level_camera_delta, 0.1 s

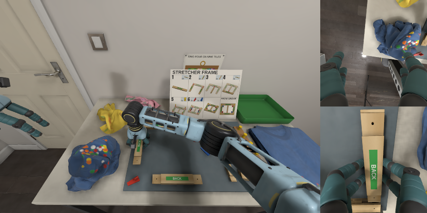R -103 533 318, -1 100 0, -100 -1 1, 28, tips 18 -22 130, 19 22 131, -19 22 131, -19 -22 131. L -416 275 205, 0 100 0, 99 0 14, 112, tips 19 66 131, 19 -66 131, -19 -66 131, -19 66 131. Base. Camera 1357, 0 66 75, 100 0 0

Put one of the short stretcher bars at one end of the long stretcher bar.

R500501514501500500485t500514496i500476491m500476490r500523491 L500500500
